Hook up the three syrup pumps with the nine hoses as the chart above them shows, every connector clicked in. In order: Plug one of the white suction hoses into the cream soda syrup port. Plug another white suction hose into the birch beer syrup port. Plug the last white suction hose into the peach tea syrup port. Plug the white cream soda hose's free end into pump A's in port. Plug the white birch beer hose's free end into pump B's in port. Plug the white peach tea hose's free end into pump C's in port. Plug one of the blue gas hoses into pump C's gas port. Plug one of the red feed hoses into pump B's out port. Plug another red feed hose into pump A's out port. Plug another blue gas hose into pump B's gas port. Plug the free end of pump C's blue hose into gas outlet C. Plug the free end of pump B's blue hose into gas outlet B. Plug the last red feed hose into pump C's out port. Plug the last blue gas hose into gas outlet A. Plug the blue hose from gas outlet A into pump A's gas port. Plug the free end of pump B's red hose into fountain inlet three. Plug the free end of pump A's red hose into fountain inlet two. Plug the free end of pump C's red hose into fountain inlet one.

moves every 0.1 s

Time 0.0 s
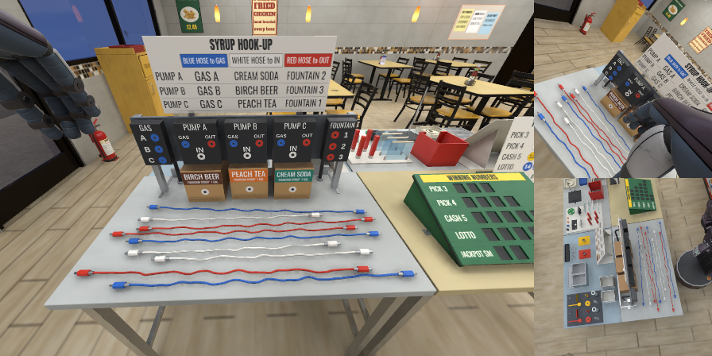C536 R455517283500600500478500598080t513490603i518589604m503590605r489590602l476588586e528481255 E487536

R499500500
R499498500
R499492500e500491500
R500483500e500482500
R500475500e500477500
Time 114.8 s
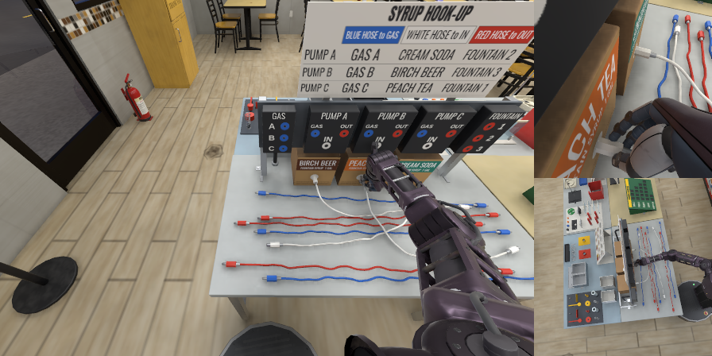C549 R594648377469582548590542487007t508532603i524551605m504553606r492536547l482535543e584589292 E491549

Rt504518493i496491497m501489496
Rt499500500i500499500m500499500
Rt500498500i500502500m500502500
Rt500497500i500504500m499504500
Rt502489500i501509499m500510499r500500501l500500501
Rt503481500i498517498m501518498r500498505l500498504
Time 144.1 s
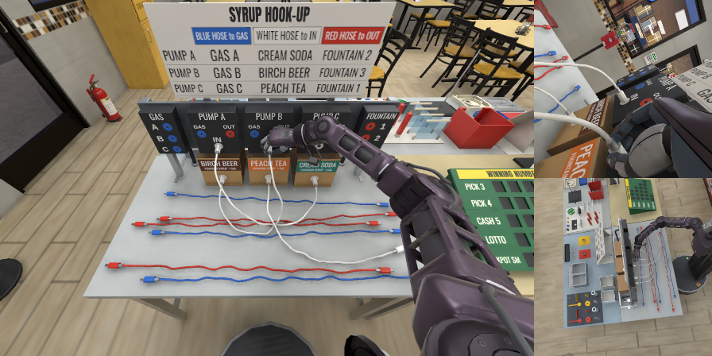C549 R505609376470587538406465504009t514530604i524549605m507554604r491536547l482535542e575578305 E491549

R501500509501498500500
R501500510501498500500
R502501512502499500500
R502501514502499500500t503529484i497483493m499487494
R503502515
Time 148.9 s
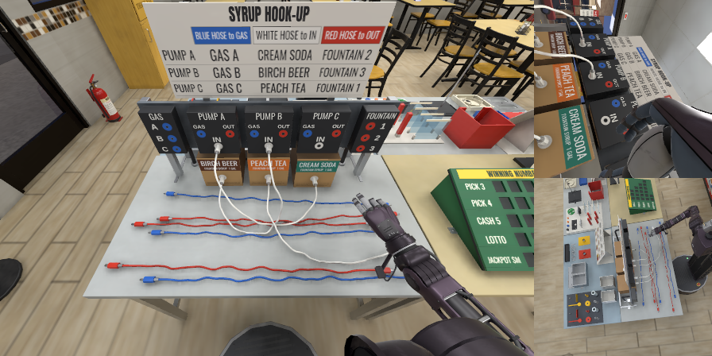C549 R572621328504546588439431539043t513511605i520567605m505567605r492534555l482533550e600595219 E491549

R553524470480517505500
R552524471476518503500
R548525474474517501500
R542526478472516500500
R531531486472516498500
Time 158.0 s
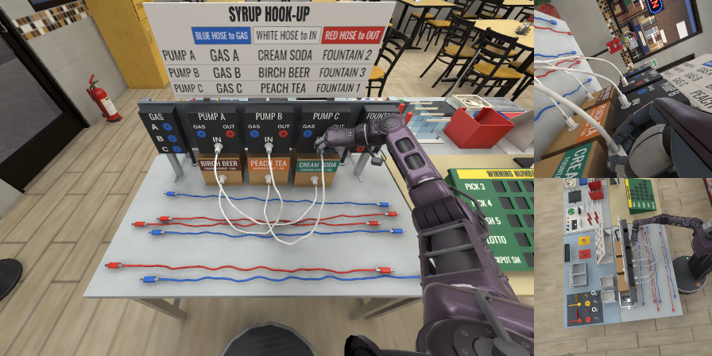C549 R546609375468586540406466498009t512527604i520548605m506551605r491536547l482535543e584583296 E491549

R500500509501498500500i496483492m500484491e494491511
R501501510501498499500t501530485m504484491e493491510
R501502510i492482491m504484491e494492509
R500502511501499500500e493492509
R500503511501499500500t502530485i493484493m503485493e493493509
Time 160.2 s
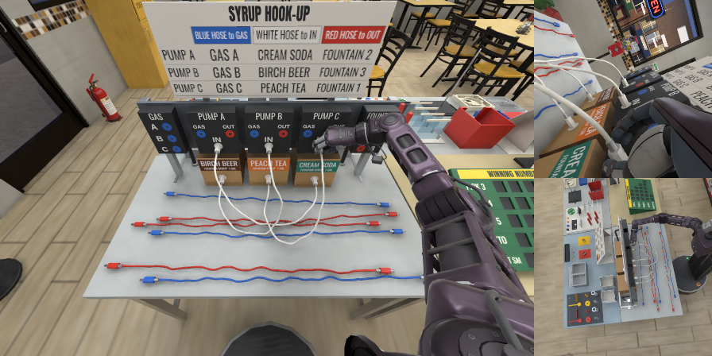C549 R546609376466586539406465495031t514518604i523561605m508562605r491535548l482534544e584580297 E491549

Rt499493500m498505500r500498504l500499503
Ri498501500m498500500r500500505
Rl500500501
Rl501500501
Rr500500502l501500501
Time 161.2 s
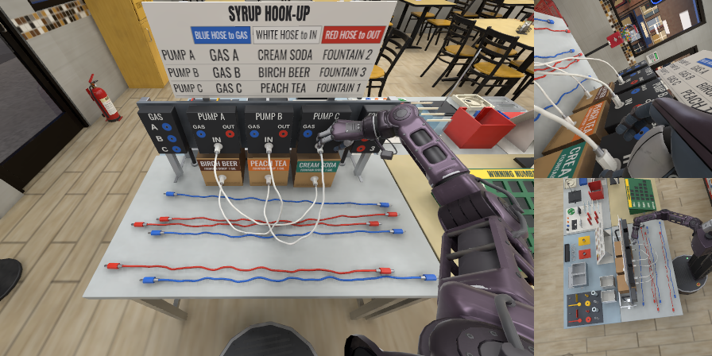C549 R550600371476589539404471507043t513511604i520567605m505567605r492534556l482533549e593576291 E491549

R510492485493525487500
R514503489494526487500
R519509491495527487500
R522514492497527488500
R525517492498527487500
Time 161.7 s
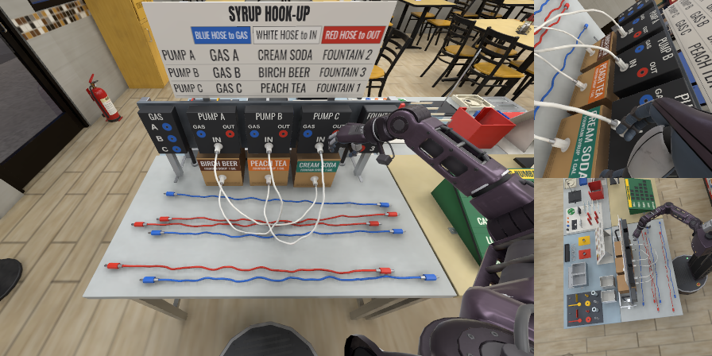C549 R558601366511594533412493548043t513511604i520567605m505567605r492534556l482533550e603569282 E491549

R527520492499527487500
R530523492500528488500
R532526493502528489500e505502491
R536528492504529490500
R539530492505529492500
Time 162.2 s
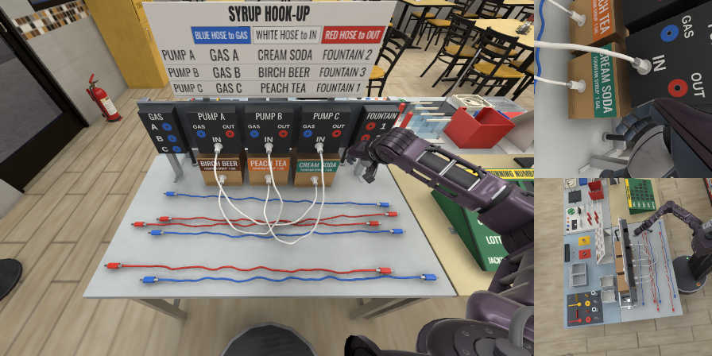C549 R574613362542588520445508583043t513511604i520567605m505567605r492534556l482533550e605569278 E491549

R544534491507530494500
R546537490509528498500
R548541490511526502500
R543544491512523507500
R531547494512518512500
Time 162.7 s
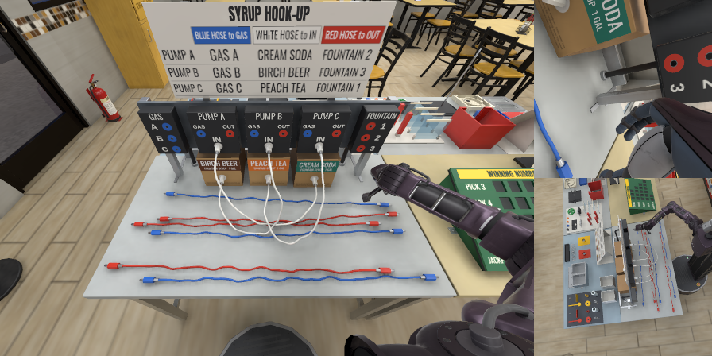C549 R598631357552585508490496599043t513511604i520567605m505567605r492534556l482533550e606575272 E491549

R519546496510512512500
R509539498507506509500
R503527499504502505500
R500513499
hold
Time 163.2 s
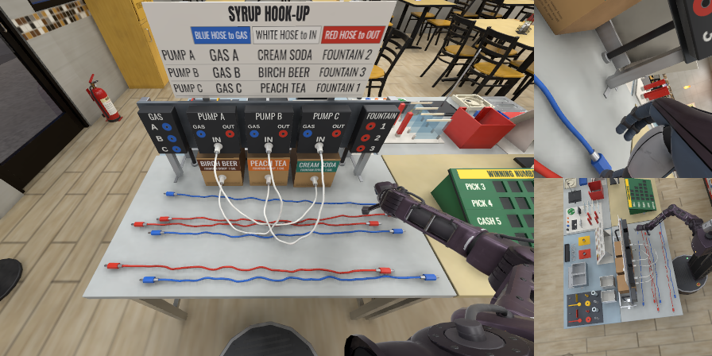C549 R605650356540591513507483598043t513511604i520567605m505567605r492534556l482533550e604583270 E491549

hold
R499499500
hold
Re499505497
R499499500e497512493
Re494518490
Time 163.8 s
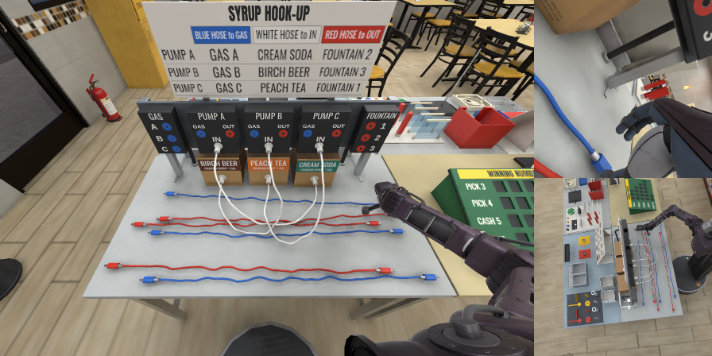C549 R605650356540591513507483598043t513511604i520567605m505567605r492534556l482533550e603585269 E491549

Re492520489
R499500499501500500500e491522489
Re489524489
R499499500e486525490
Re483526491
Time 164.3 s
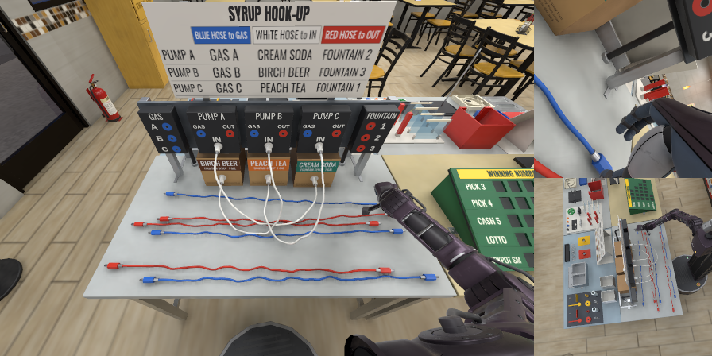C549 R605650356539591514507482598043t513511604i520567605m505567605r492534556l482533550e598596264 E491549

Re480526493
Re478526494
Re483518497
R499500499
hold
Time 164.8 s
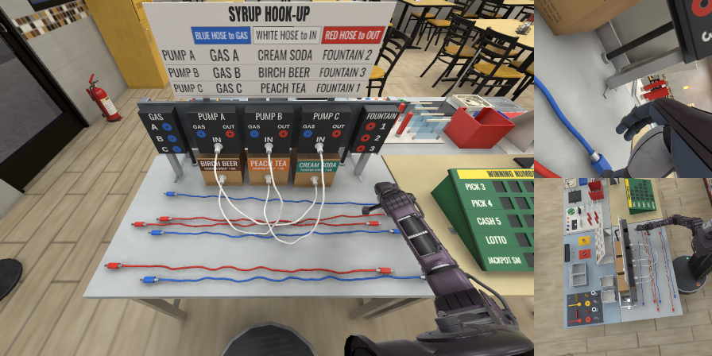C549 R605650356540591514507482598043t513511604i520567605m505567605r492534556l482533550e590606261 E491549

hold
hold
R503507502t500505501i500495500m500495500
R507516503
R508520503499501500500t500505500i500495500m500495500
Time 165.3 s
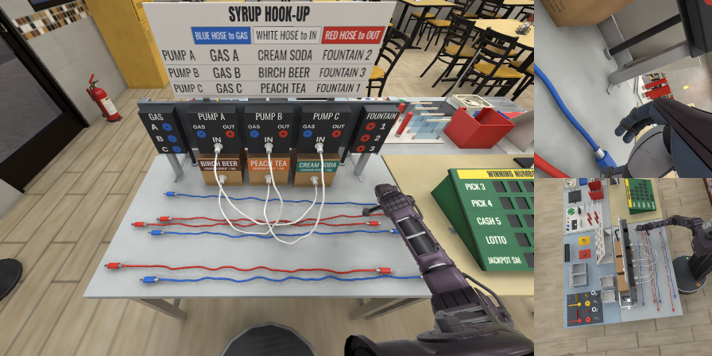C549 R607655357540591513507482598035t513515605i520563605m505563605r492534556l482533550e589607262 E491549

R507518503t500505500i500495500m500495500
R505514502t499504500i500495500m500495500
R504511501t499504500i500495500m500495500
Rt500504500i500495500m500495500
R500502500t500505500i500495500m500495500
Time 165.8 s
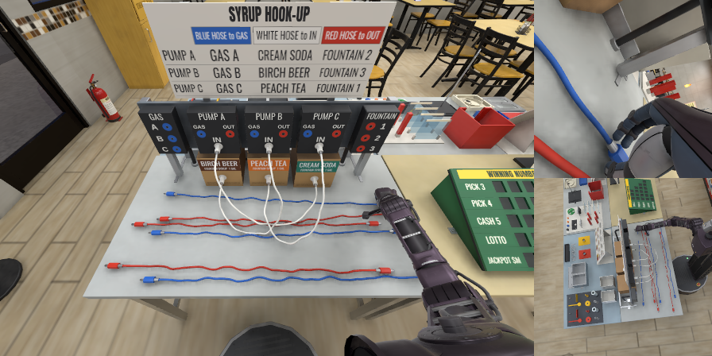C549 R609660358540591513508483598021t512521605i520555605m505555605r492534556l482533550e587608265 E491549

Rt501504500i500495500m500495500
Rt501505500i500495500m500495500
Rt501505500i500495500m500495500
Rt501503500i500494500m500501500
Rt501500500i500494500
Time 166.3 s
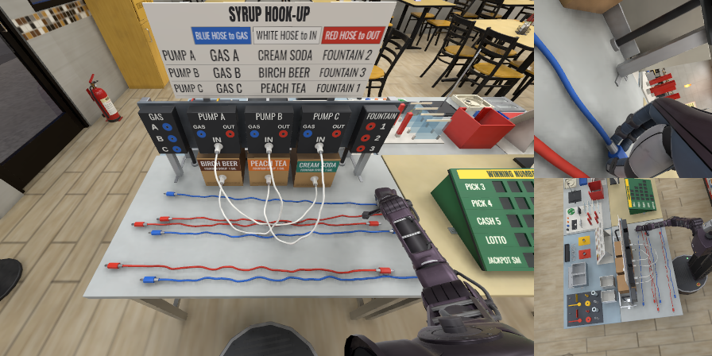C549 R609660358540591513507483598013t511524605i521549606m505552606r492534556l482533550e587608265 E491549

Rt502506499i499498499m500496499
Rt502513496i498496497m500492497r500500498l501500499
R499492498500499500500t503520493i498493496m499490496l501500498
R499476495501498500500t503520493i498492497r500500497
R496464485502493501500i498491497l500500498
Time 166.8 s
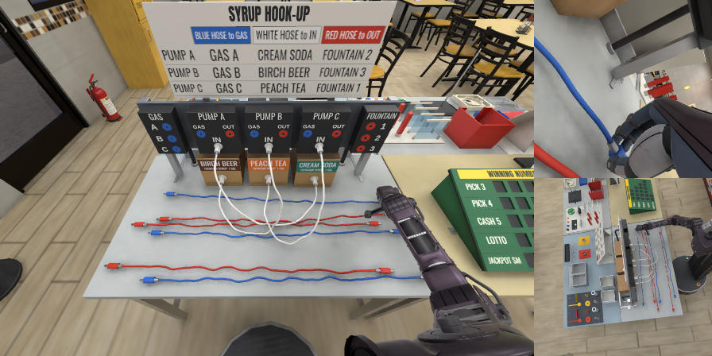C549 R609655357540591514505482598010t512527604i520549605m505551605r492534553l483533548e589607262 E491549

R489463470503486502500r500500498l500500498
R480472454503481502500t502518494r500500498
R472484443503479503500m500491496r500500498l500500498
R468495438503480503500
R467501437502481503500r500500498l500501498
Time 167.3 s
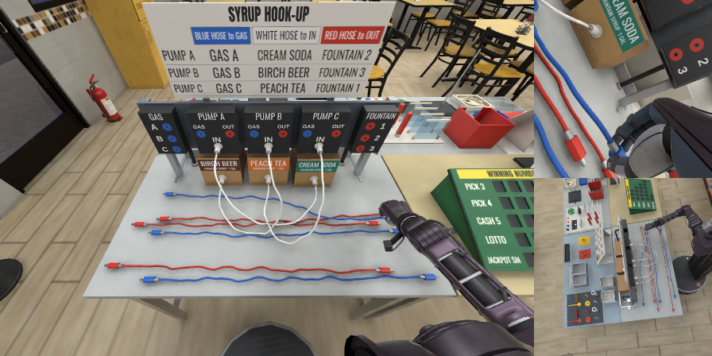C549 R599645336530591529478477595010t512527604i520548605m505551605r492534551l482533545e604594237 E491549

R467503437502482503500
R467503439502482504500r500500498
R462503442503482504500
R455503448503482503500
R446502460503482503500
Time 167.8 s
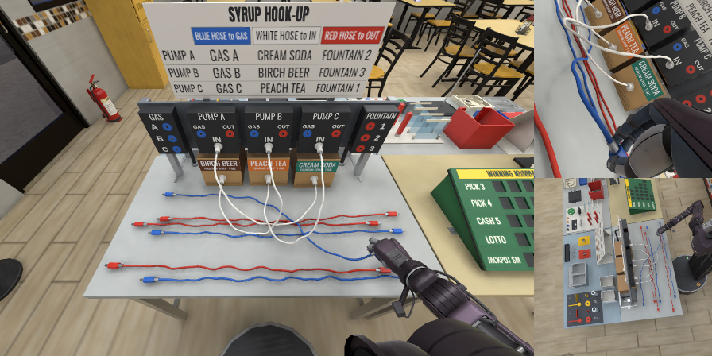C549 R580647307515590540452471583010t512527604i520549605m505551605r492534548l482534544e604585213 E491549

R439501474502482503500t501517494r500501499l500501499
R434501486502483504500
R430501493502484504500
R430500497502485503500
R430499499502485503500r499501499
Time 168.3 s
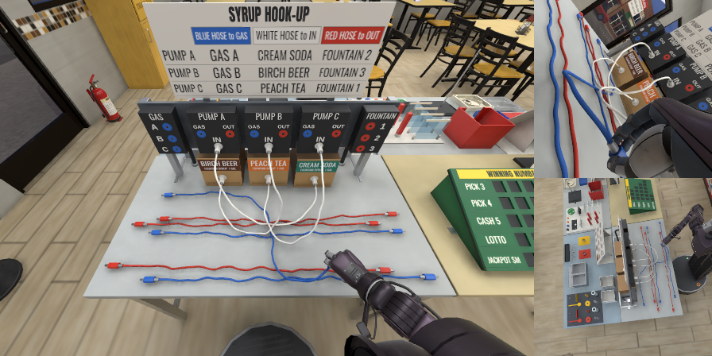C549 R544647299497589546431465563010t511527604i520548605m505551605r492535548l482535543e599592213 E491549

R430500499502486503500
R430500499502486503500
R430500499502486503500
R430499499502487503500
R429500499502487503500
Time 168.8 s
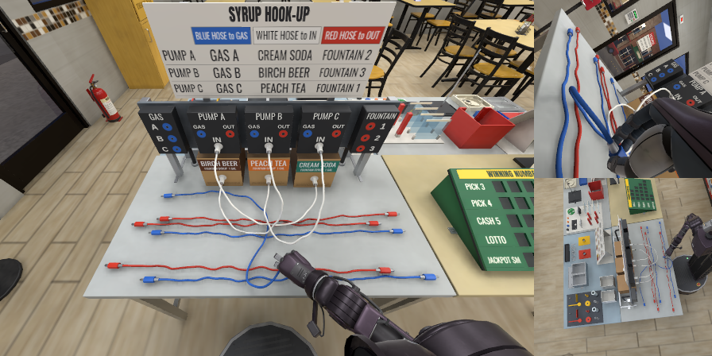C549 R509647298483586547421459545010t511527604i520548605m505551605r491535547l482535543e588610224 E491549

R429500499502488503500
R429500499501488503500
R430499499501488503500
R430498499502489503500
R429498499502489503500
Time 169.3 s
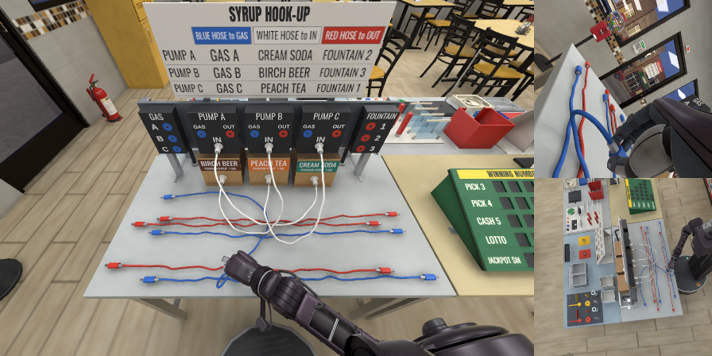C549 R474647297470584545416454528010t511527604i520548605m505551605r491535547l482535543e567624237 E491549

R435488501502489503500
R447472504502488503500
R467454507502488503500
R491442509501490503500
R508435512501491503500e506489546
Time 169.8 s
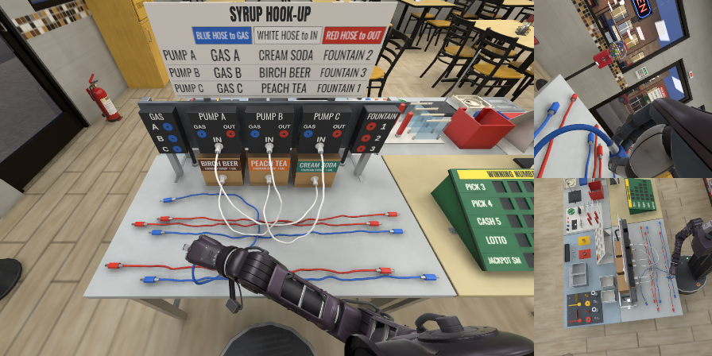C549 R457627300458581541414450511010t510527604i520548605m505551605r491535547l482535543e553626256 E491549

R515435516501492502500
R516435521502493502500
R517439527502494502500
R525447530501495502500
R538458530501495502500
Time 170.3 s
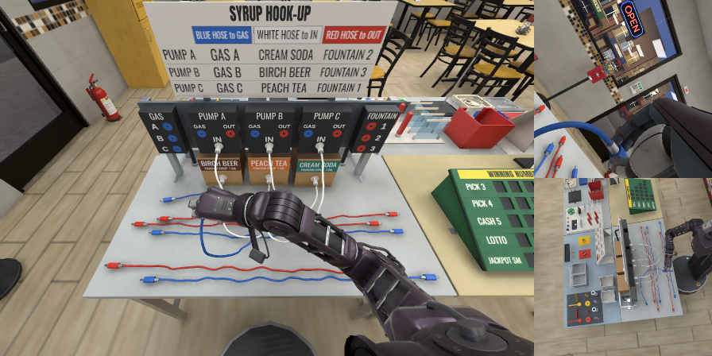C549 R466599311451579539415447501010t510527604i520548605m505551605r491535547l482535543e560614281 E491549

R551470527501495502500
R560481522501496502500e564465497
R564488520501497502500m500489495r500501500e565465482
R565493520501498501500e561464475
R563496523501499501500e549467473
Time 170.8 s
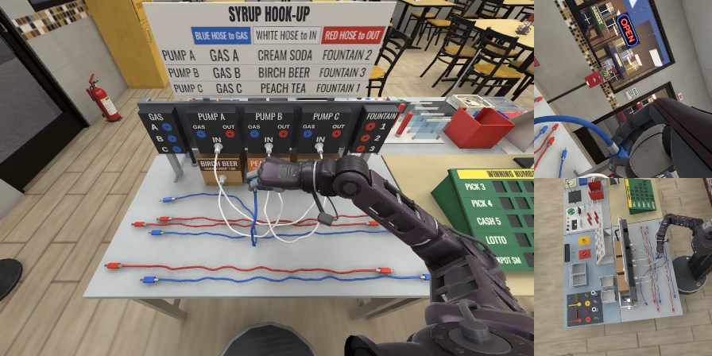C549 R498589324447576537417445494010t510527604i520548605m506551605r491536547l482535543e589596280 E491549

R562498528501499501500e536476475
R560500532
R558502535501500501500
R553506541
R545511548501502501500t504517494
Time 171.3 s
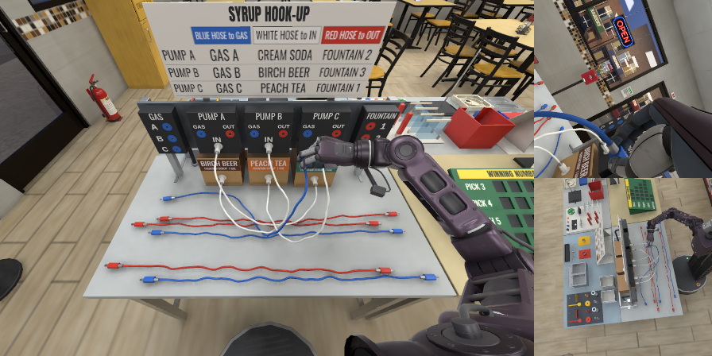C549 R528589342445574538418443492010t510527604i520548605m506551605r491536547l482535543e600589273 E491549

R531516555
R516520558500503500500
R505518555500503499500
R500513546500503498500
R498507531
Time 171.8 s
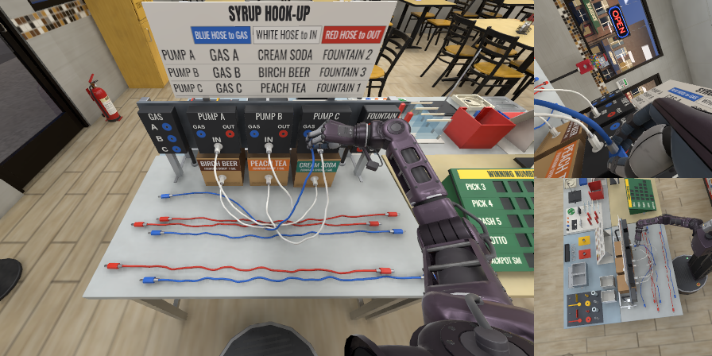C549 R535595366445573540419442494010t511526604i520548605m506551605r491536547l482535543e586590288 E491549

R498504514
hold
Rt503512497i499495498m499492497
R498501499500501500500
hold
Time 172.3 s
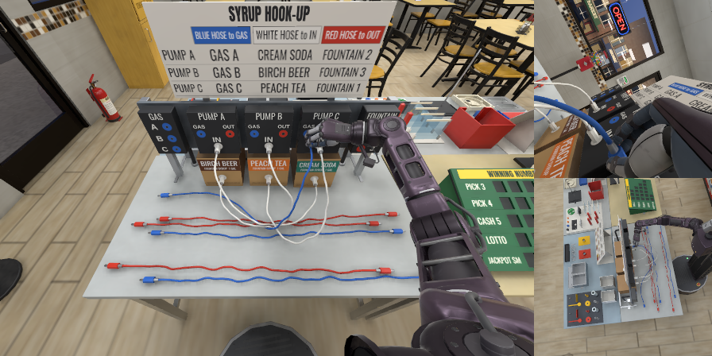C549 R535596370446574541418443496011t512526605i520548605m505550605r491536547l482535543e584590291 E491549

Rt502513496
hold
R500499501499499500500
R500499503
R500499505
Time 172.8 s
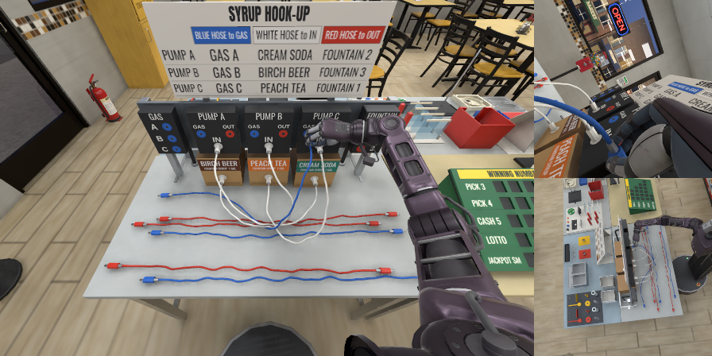C549 R535596371446574540418443495010t512526605i520548605m505550605r491536547l482535543e583589292 E491549

R499499504500499499500
R499499504
R499499505500500500500
R499500506
R499499507
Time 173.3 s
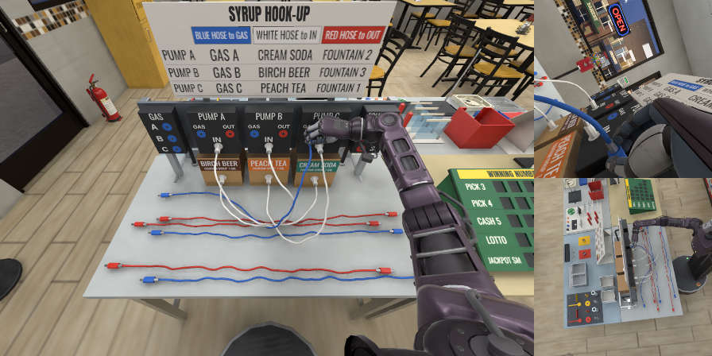C549 R535596373446574539418443495011t512526605i520548605m505550605r491536547l482535543e581588295 E491549

Rt500514496i499494498
R500500504t500515495i499493497m500492496
Rt499517494i498492497m499491495
Rt499518494i498491497m499490495
hold
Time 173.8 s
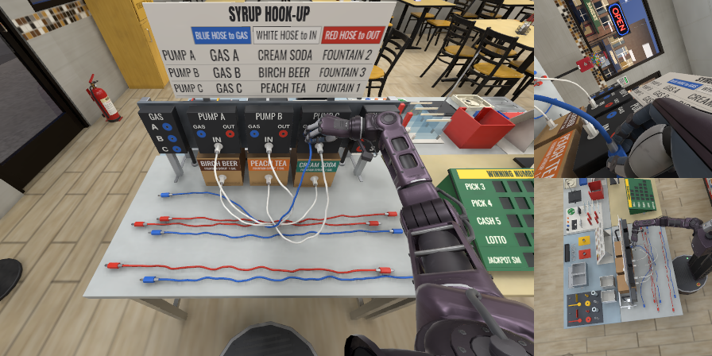C549 R535596375446574539418443495010t512527604i520548605m505550605r491536547l482535543e580587297 E491549

hold
hold
R500499502500499500500t502526489i497488495m500486493e501494503
R500499504499498500500t503530486i497486494m499484492e500490506
R501500506499498500500t503531485i496485493m498483491e497490508
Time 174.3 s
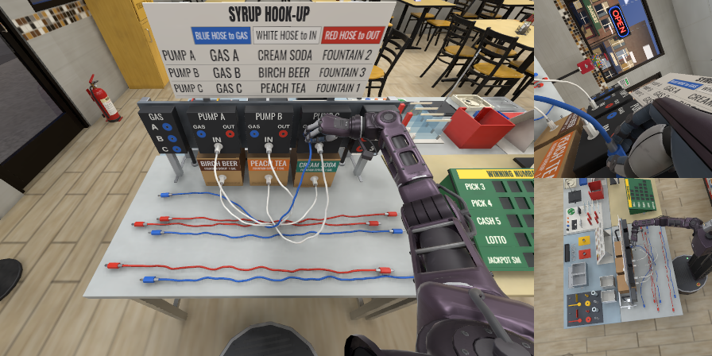C549 R535596375445574537418443494009t513527604i521548605m504550605r491536547l482535543e580585298 E491549

R501501507501498500500e495492508
R500502509t502530486i496484493e495491510
R501502511502499499500i498482492e494490509
R501503512501499499500e493490509
R501503513501499500500t504532484i499482492m497484492e493490509
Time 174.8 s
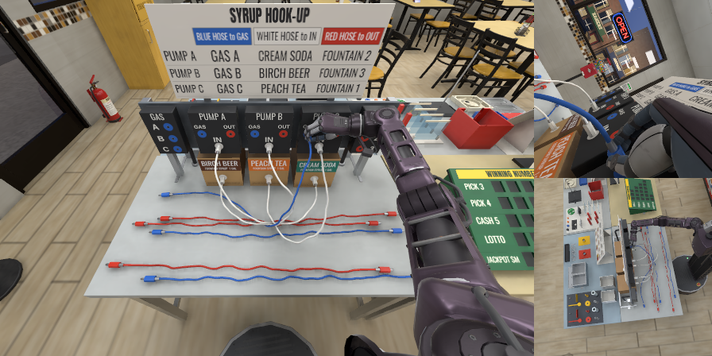C548 R535597378443574537419443489010t512527604i517549606m507550605r491536547l482535543e578582303 E491549

R501502511501500500500e496491508
R501502512502500500500e495492507
R502502513502500500500e495492506
R502503512e497494504
R501502508500503500500
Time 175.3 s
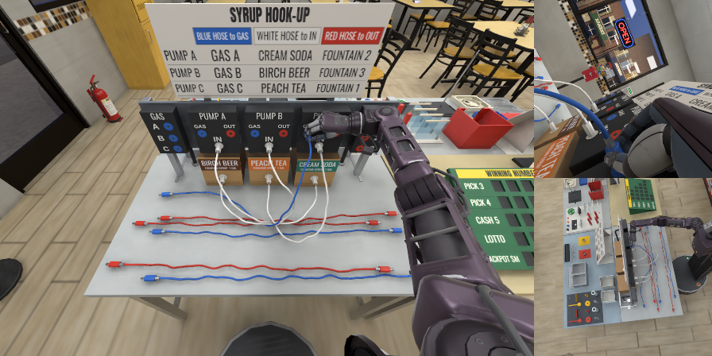C548 R536596379442573537419443485010t517528604i514552606m505550605r491536547l482535543e576578305 E491549

R499502499498505500500
R498501497497505500500
R498501496497503500500
R498500496
hold
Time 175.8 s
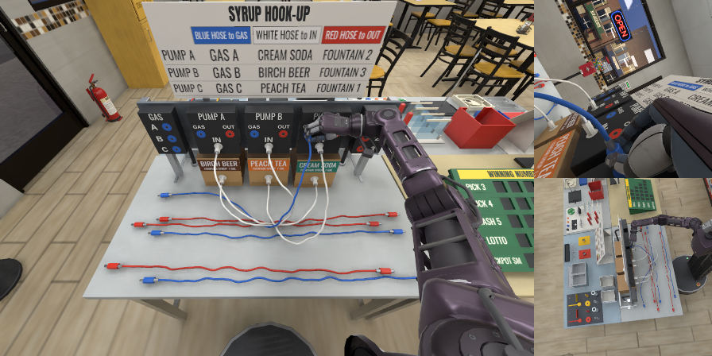C549 R535596376444574537419443490010t514528604i514551606m505550605r491536547l482535543e581581299 E491549

hold
Rt502524489i503484494m500488494
Rt501509497i502494498m500496498
Rt500499500i499501500m500501500
R499500497t500497500i498503500m499503500
Rt500496500i499505500m500505500
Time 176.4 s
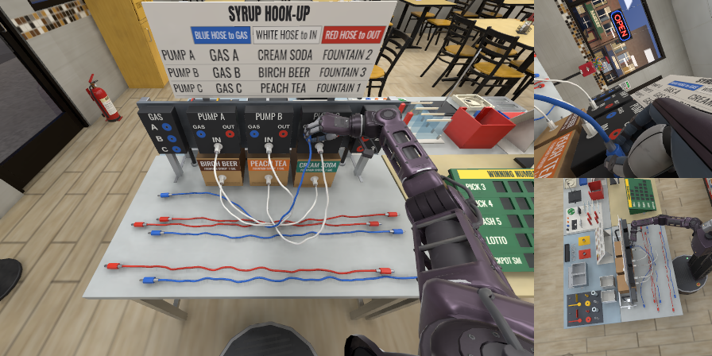C549 R535596376444574537419443491015t514525605i514553606m504551605r491536547l482535543e581581299 E491549

Rt499485500i500515500m500516500r500498502l500499503
Ri502513499m501515500r500499502
Rt499490500i504509499m501510500r500498505l500498505
Rt499497500r500500504l500500503
Ri503500500r500500503l500500502
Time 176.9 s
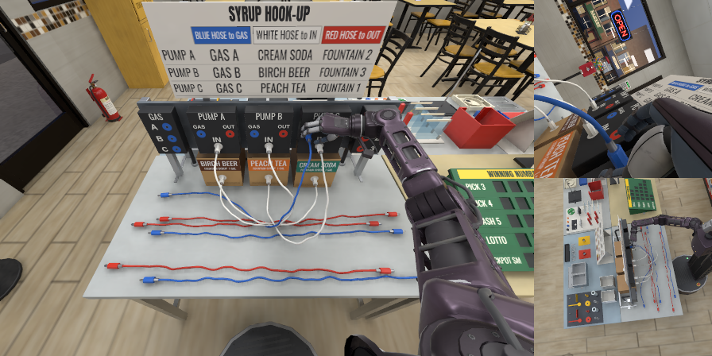C549 R535597376444574537419443491043t513511605i518567605m505567605r491534552l481533547e581581299 E491549

Rr500500502l501500501
Rl501500501
R501498498i501500500r500500502
R506490494l500500501
R512481490498501500500
R512473484491504499500r500499501
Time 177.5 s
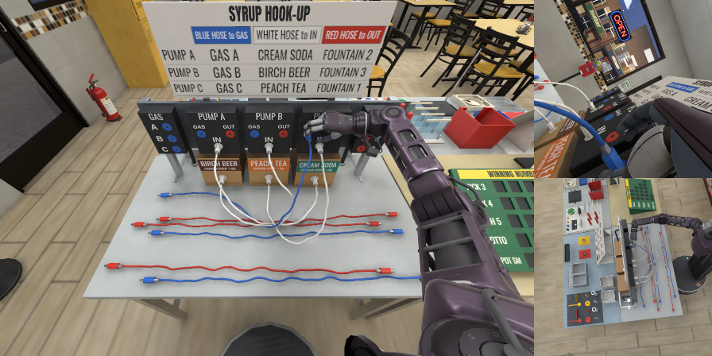C549 R538593374444574537418443492043t513511605i520567605m505567605r491534555l482533549e584580297 E491549

R508470479483507499500
R496472476477510499500
R483478475477513499500e523484485
R469485473479515499500
R460492471482517500500
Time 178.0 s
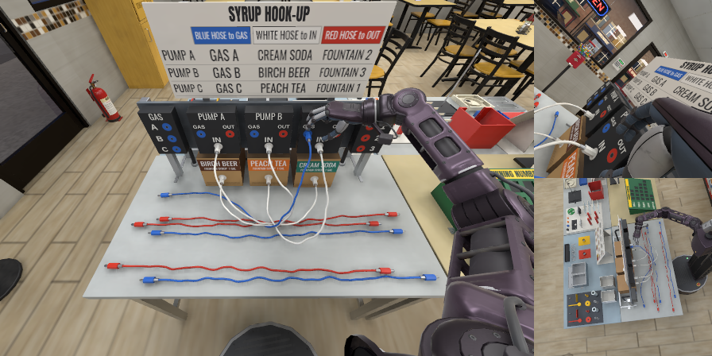C549 R536582364451584521418447523043t513511605i520567605m505567605r492533555l482533549e595573290 E491549

R455504473489519502500
R456516477498519503500
R466526481505515504500
R477529485508511505500
R488521491506506504500
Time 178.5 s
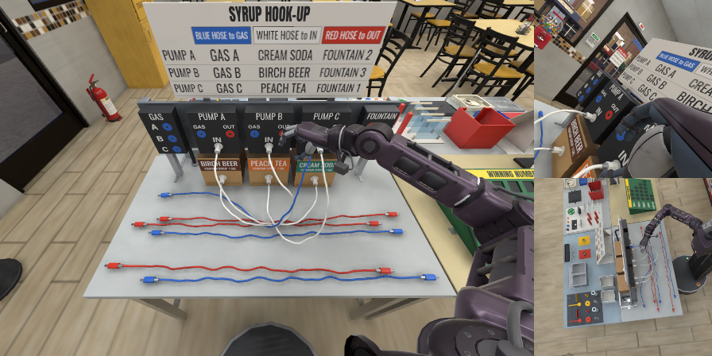C549 R517588353454584527431447549043t513511605i520567605m505567605r492533555l482533549e600573284 E491549

hold
hold
hold
hold
hold
B500503500
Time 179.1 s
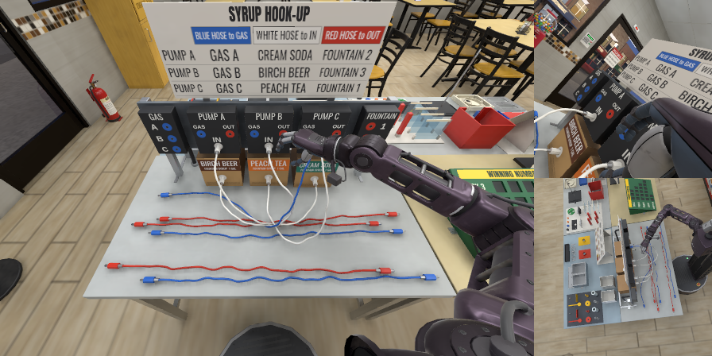C549 R515592352453582532435443550043t513511605i520567605m505567605r492533555l482533549e600575283 E491549

B501511500
B503523500
B505535500
B506547500
B507556501
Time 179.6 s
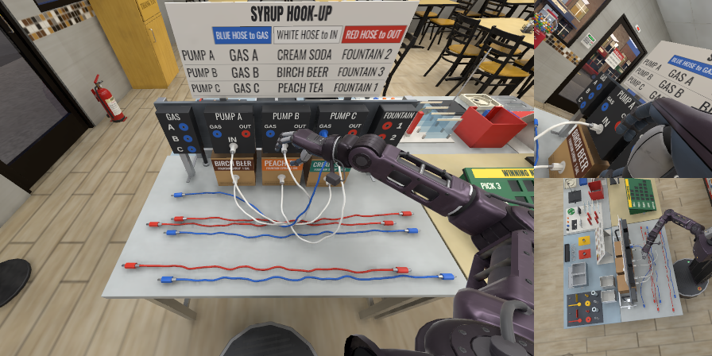C549 R514592352453582532435443550043t513511605i520567605m505567605r492533555l482533549e602575283 E491549

B507562501
B508565501
B508566500
B508567500
B508563500
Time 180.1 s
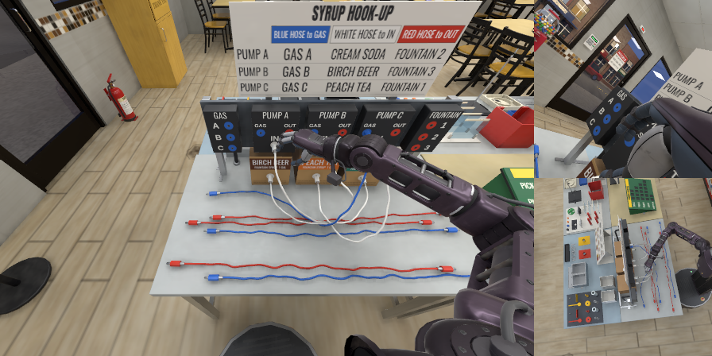C549 R515592352453582532435443550043t513511605i520567605m505567605r492533555l482533549e604575283 E491549

B507557501
B506548500
B504538500
B503526500
B502514500
